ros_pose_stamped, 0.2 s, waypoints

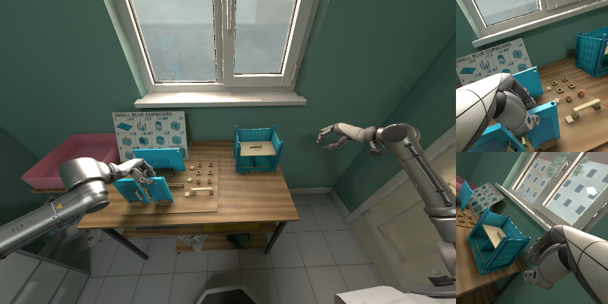R 613 -499 263, 36 23 -91, 76 49 42, 18, tips 16 33 134, 25 68 135, 6 68 136, -11 68 131. L 553 255 195, 3 -34 -94, -100 5 -5, 0, tips 17 -40 134, 22 -62 136, 7 -47 77, -11 -44 69. Base. Head -7 42. Camera 137 -10 696, 73 -9 -67, -12 -99 0
right_pose: {position: {x: 0.6127, y: -0.4990, z: 0.2626}, orientation: {x: 0.469, y: 0.856, z: 0.191, w: 0.103}}
right_gripper: {position: 0.0184}
right_thumb: {thumb_x: 0.0157, thumb_y: 0.0332, thumb_z: 0.1344}
right_index: {index_x: 0.0247, index_y: 0.0675, index_z: 0.1353}
right_middle: {middle_x: 0.0063, middle_y: 0.0681, middle_z: 0.1358}
right_ring: {ring_x: -0.0109, ring_y: 0.0679, ring_z: 0.1315}
left_pose: {position: {x: 0.5533, y: 0.2552, z: 0.1950}, orientation: {x: 0.674, y: -0.717, z: 0.135, w: 0.110}}
left_gripper: {position: 0.0000}
left_thumb: {thumb_x: 0.0169, thumb_y: -0.0403, thumb_z: 0.1336}
left_index: {index_x: 0.0219, index_y: -0.0623, index_z: 0.1356}
left_middle: {middle_x: 0.0072, middle_y: -0.0472, middle_z: 0.0769}
left_ring: {ring_x: -0.0106, ring_y: -0.0438, ring_z: 0.0688}
base: {forward: 0.0000, left: 0.0000, turn_left: 0.000}
head: {pan: -0.118, tilt: 0.738}

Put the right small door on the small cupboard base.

right_pose: {position: {x: 0.6125, y: -0.4991, z: 0.2628}, orientation: {x: 0.469, y: 0.856, z: 0.192, w: 0.103}}
right_gripper: {position: 0.0189}
right_thumb: {thumb_x: 0.0152, thumb_y: 0.0334, thumb_z: 0.1343}
right_ring: {ring_x: -0.0109, ring_y: 0.0681, ring_z: 0.1315}
left_pose: {position: {x: 0.5535, y: 0.2549, z: 0.2155}, orientation: {x: 0.674, y: -0.718, z: 0.136, w: 0.109}}
left_thumb: {thumb_x: 0.0198, thumb_y: -0.0667, thumb_z: 0.1220}
left_index: {index_x: 0.0223, index_y: -0.0362, index_z: 0.1230}
left_middle: {middle_x: 0.0072, middle_y: -0.0472, middle_z: 0.0740}
left_ring: {ring_x: -0.0106, ring_y: -0.0438, ring_z: 0.0658}
